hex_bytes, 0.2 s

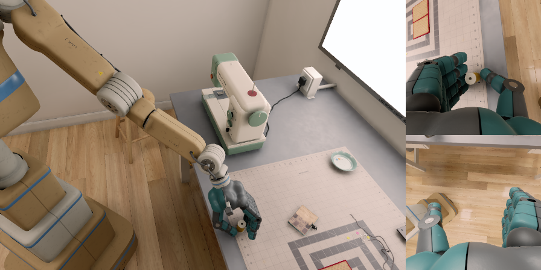R -176 579 -36, 33 92 21, 36 8 -93, 156, tips 0 -96 181, 43 93 184, 14 93 184, -14 93 184, -43 93 184. L 160 834 357, 41 80 -43, -91 36 -20, 30, tips 0 31 179, 43 -25 182, 14 -25 182, -14 -25 182, -43 -25 182. Camera 1631, 3 74 67, 100 -4 0

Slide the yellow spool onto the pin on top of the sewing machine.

7FF8008008008008000008008008008008008008008008008008008008008008008007F67DB800800800D8180082D8128007D88098007D98098007D98098007D8809
